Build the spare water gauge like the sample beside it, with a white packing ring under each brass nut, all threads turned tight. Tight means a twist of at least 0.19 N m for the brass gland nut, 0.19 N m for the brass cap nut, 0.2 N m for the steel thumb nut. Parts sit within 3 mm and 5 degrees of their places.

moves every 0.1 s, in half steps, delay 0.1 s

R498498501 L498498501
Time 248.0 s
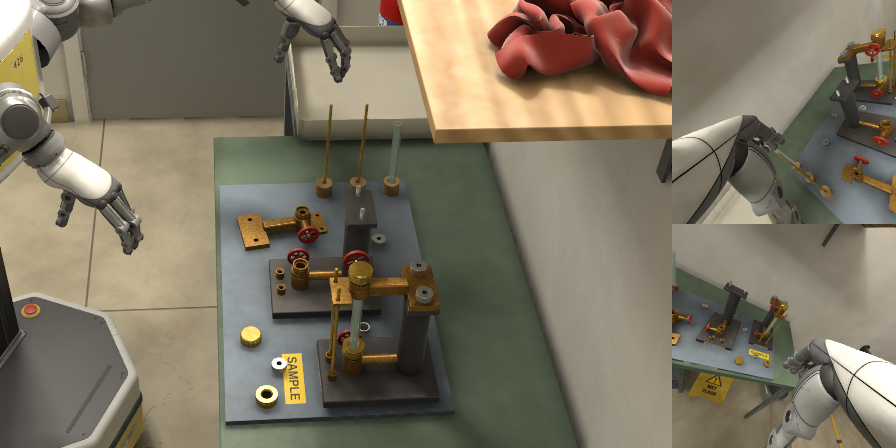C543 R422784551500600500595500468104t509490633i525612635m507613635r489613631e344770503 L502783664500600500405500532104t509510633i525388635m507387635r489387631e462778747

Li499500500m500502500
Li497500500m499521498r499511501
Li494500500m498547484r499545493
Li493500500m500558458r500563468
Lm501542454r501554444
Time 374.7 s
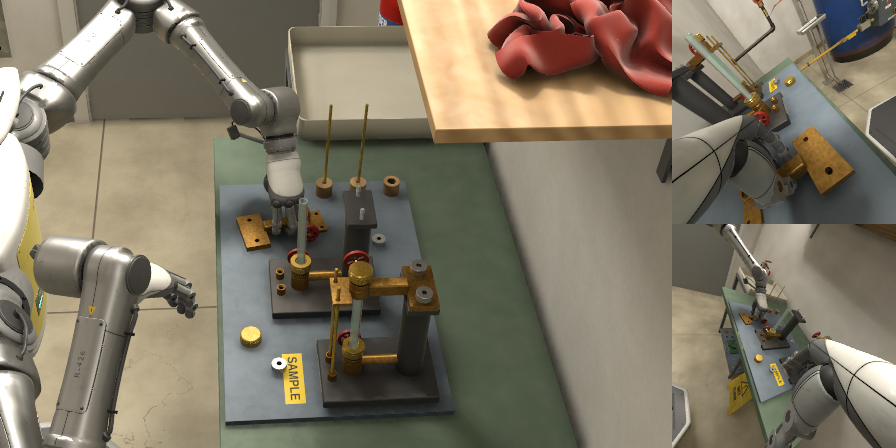C543 R445790508500600500570500571104t509490633i525612635m507613635r489613631e425786418 L490856634501600500475500597015t516466634i526434635m500435635r489464572e418776705

L497428499e489466497
L497394499e486460496
L498376497500498500500e482458497
L497370495500492500500e481456495
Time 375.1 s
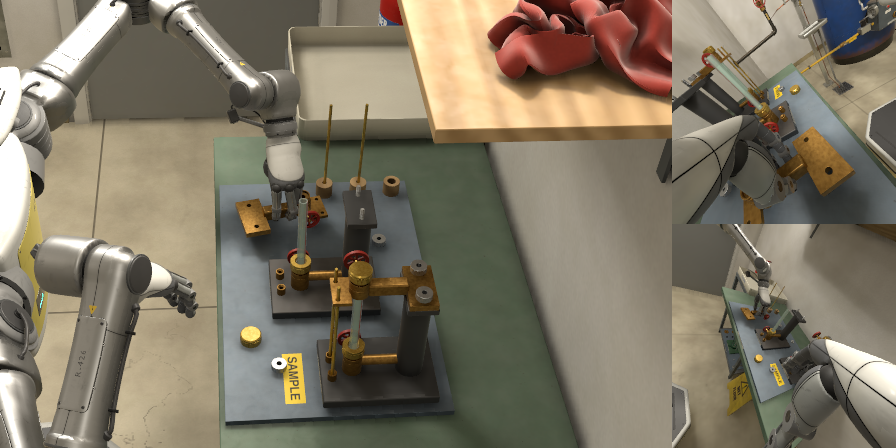C543 R445790508500600500570500571104t509490633i525612635m507613635r489613631e425786418 L490843634501600500475500597015t516466634i526434635m500435635r489464572e415770705

L496370493500484500500e478456494
L495370487500470500500e471450494
L492376477500454500500e468448493
L489396472499440498500e467450491
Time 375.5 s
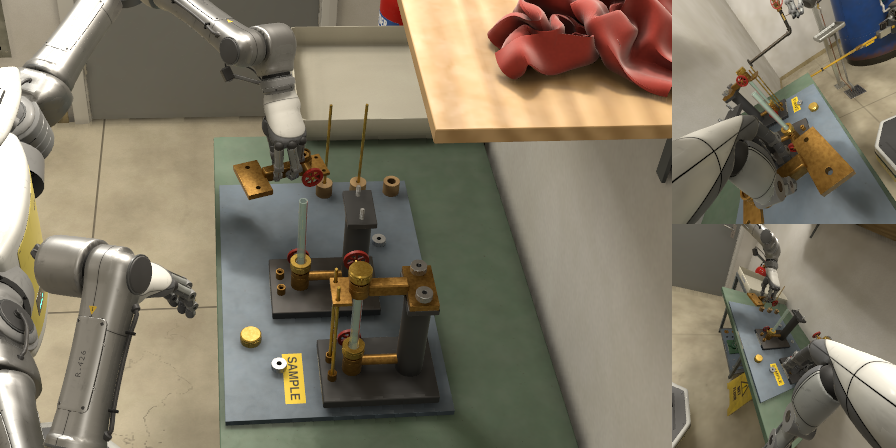C543 R445790508500600500570500571104t509490633i525612635m507613635r489613631e425786418 L490817633500600500462500593015t516466634i526434635m500435635r489464572e409760704

L487422469499432498500e472456491
L486448467500428500500e484464488
L488466468499428498500e499468482
L492476466499428498500e514470476
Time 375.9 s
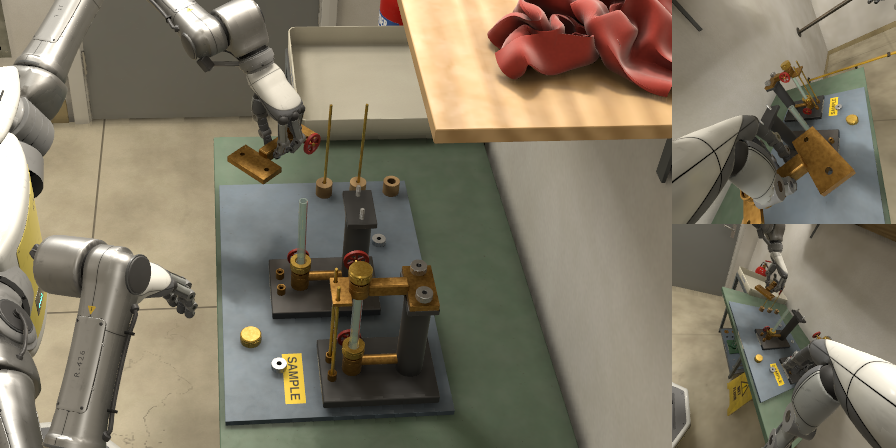C543 R445790508500600500570500571104t509490633i525612635m507613635r489613631e425786418 L488800626500600501419499559015t516466634i526434635m500435635r489464572e403748701

L494478466499426498500e529466467
L499478466500426500500e543460455
L503476466500428500500e552454442
L510478465500428500500e559450429
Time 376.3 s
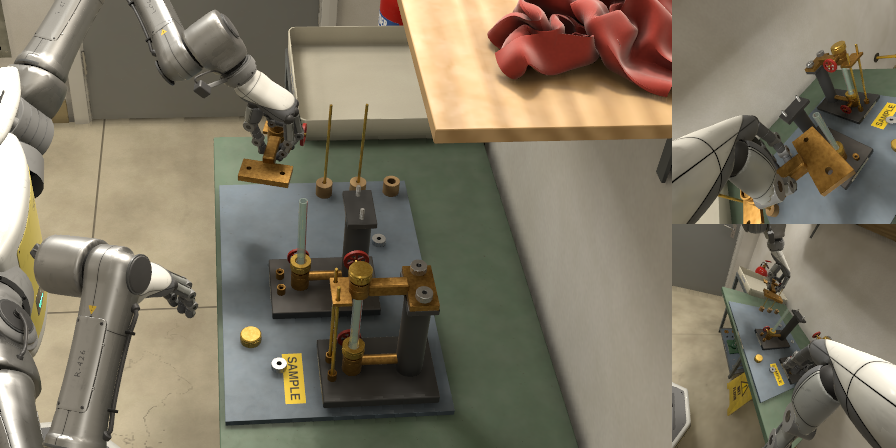C543 R445790508500600500570500571104t509490633i525612635m507613635r489613631e425786418 L487797619500600501401500514015t516466634i526434635m500435635r489464572e408743695

L517478465500426500500e562446416
L521480465500426500500e563448404
L526478464502428499500e559454394
L533478465502428499500e560460387
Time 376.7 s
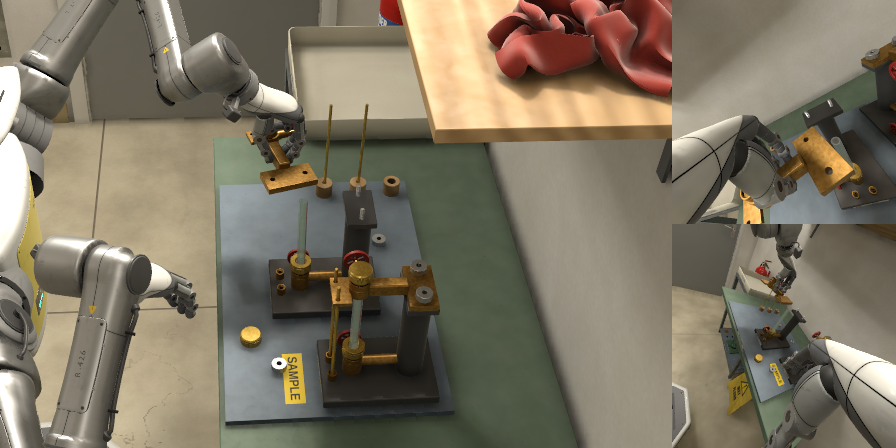C543 R445790508500600500570500571104t509490633i525612635m507613635r489613631e425786418 L491794612500600500408500460015t516466634i526434635m500435635r489464572e421732679

L537478465500426500500e558470384
L542478464501426502500e556480380
L545478465501428502500e553492380
L545478465500428500500e549500377
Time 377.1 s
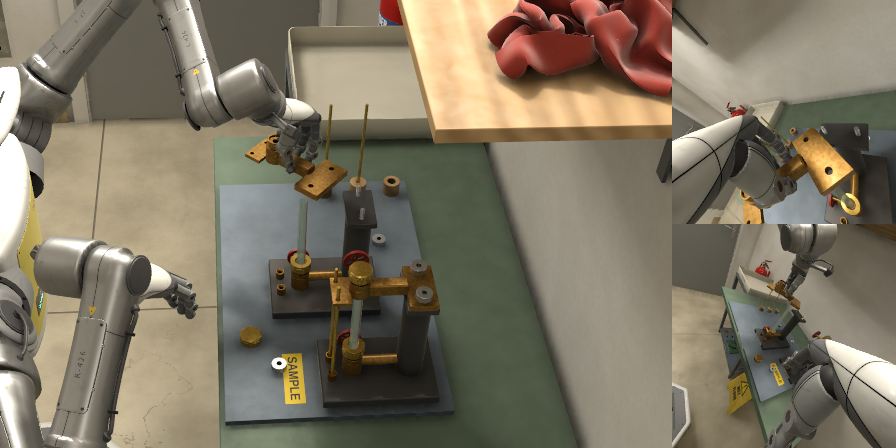C543 R445790508500600500570500571104t509490633i525612635m507613635r489613631e425786418 L500791604499600500443500418015t516466634i526434635m500435635r489464572e433725655

L544482468500428500500e536498366
L540488470502434499500e521498356
L532494472502444499500e516508367
L520508482501464497500e517516417
